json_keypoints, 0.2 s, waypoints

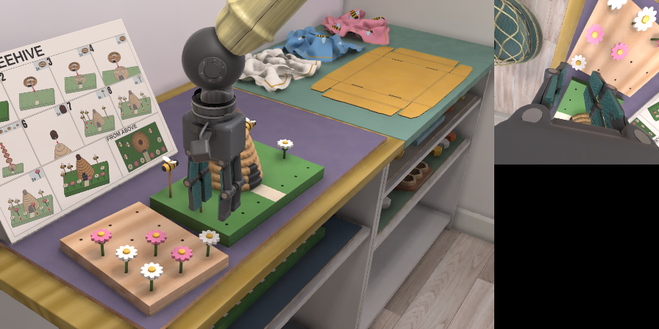R 658 -5 891, -2 -3 -100, 99 -16 -1, 40. Camera 350 752 1414, 28 -83 -49, -94 -35 5
{"arm": {"points": [660.2, -0.7, 1011.4, 628.6, -0.1, 891.8, 687.9, -9.5, 891.1]}}

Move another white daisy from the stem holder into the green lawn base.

{"arm": {"points": [659.4, 15.9, 993.4, 628.7, 16.9, 873.6, 688.0, 7.8, 873.3]}}
